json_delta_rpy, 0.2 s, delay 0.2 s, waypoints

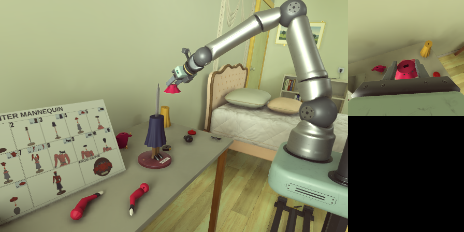R 657 -5 318, 75 -20 -63, -26 -97 0, 49. Base. Camera 76 945 487, 49 -82 -29, -85 -53 7

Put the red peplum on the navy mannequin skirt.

{"arm": {"position": {"x": -20.6, "y": 70.9, "z": 70.3}, "rotation": {"roll": 0.0, "pitch": 0.2, "yaw": 1.5}, "grip": 0.42}}
